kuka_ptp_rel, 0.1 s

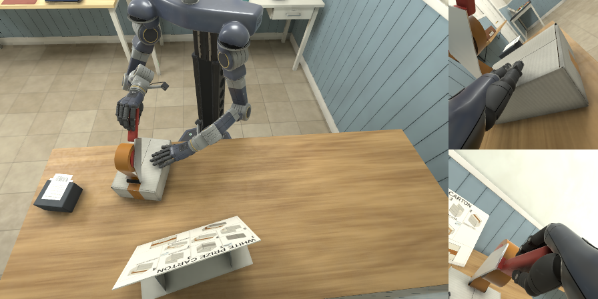R joints 37 30 -76 126 -15 -60 39, 497 -21 1083, 69 21 -69, 65 22 73, 16, tips 15 30 124, 21 61 127, 4 62 126, -13 53 122, -27 55 110. L joints 66 14 -68 104 53 -69 -47, 464 105 870, 19 -24 -95, -60 74 -31, 31, tips 55 -104 74, 27 -146 94, 4 -153 102, -17 -144 98, -40 -124 84. Torso joints 591. Base. Camera 841 490 1745, -51 -20 -84, -41 91 3

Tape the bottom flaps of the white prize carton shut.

R: GRIP(1.3)
L: PTP_REL {A1 0.57, A2 -0.36, A3 0.04, A4 0.33, A5 -0.60, A6 -0.73, A7 0.01}
